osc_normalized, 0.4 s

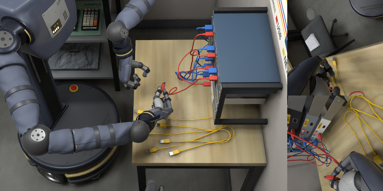R 542 -36 114, -45 89 0, 63 32 -71, 0, tips 14 39 123, 16 56 125, 7 45 63, -10 42 56, -22 42 51. L 466 -24 110, 74 22 -63, 31 72 62, 14, tips 17 -26 106, 17 -68 108, 7 -43 75, -10 -40 66, -21 -39 60. Camera 886 -827 1394, -26 49 -84, 90 43 -3

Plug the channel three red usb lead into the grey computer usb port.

[0.105, 0.025, 0.046, 0.141, 0.236, -0.328, 1.00, 0.000, 0.000, 0.000, 0.000, 0.000, 0.000, 0.000, 0.000, 0.000, 0.000, 0.000, 0.000, 0.000, 0.000, 0.000, -0.011, 0.045, -0.048, -0.288, 0.054, 0.324, 0.70, 0.000, 0.000, 0.000, 0.000, 0.000, 0.000, 0.000, 0.000, 0.000, 0.000, 0.000, 0.000, 0.000, 0.000, 0.000]
